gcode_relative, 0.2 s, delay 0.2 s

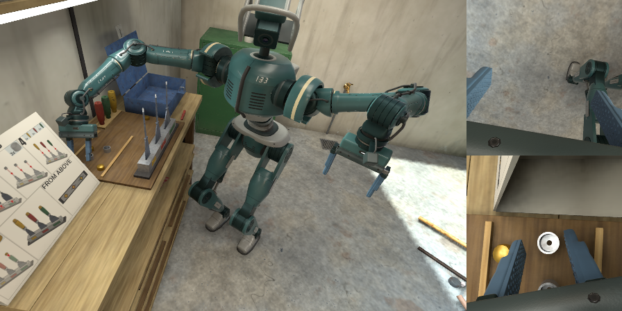R 622 -341 824, 34 36 -87, 71 -70 -1, 44. L 310 471 1043, 0 0 -100, 0 -100 0, 110. Base. Camera 937 474 1481, -68 -40 -61, -59 80 13

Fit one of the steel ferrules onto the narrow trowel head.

T1 G91 G1 X0.1 Y-0.6 Z-15.1
